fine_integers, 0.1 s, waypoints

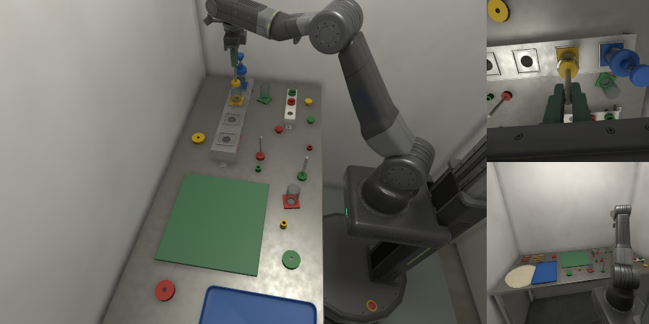R 630 -348 257, 0 0 -100, 0 -100 0, 9. Base. Camera 433 556 824, 12 -61 -78, -99 -17 -2
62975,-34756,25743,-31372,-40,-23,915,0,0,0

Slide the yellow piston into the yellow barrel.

62968,-34762,21617,-31422,-274,18,0,18,6,-1
